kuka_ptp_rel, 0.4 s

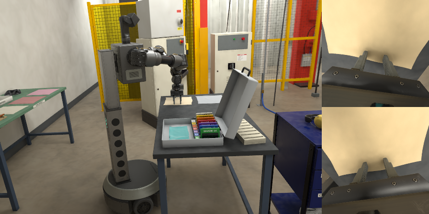R joints 81 -13 -117 71 -63 -1 112, 468 58 13, 0 0 -100, 90 -44 0, 45. L joints 87 22 -127 80 -52 3 34, 557 244 14, 0 0 -100, -90 44 0, 45. Torso joints 792. Base. Camera -343 -1876 662, 30 90 -31, 94 -34 -6

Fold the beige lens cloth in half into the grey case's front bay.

R: PTP_REL {A1 -0.08, A2 -0.04, A3 -0.05, A4 -0.19, A5 0.03, A6 0.03, A7 -0.10}
R: GRIP(40.5)
L: PTP_REL {A1 -0.04, A2 -0.05, A3 -0.02, A4 -0.07, A5 0.05, A6 -0.09, A7 -0.02}
L: GRIP(40.7)
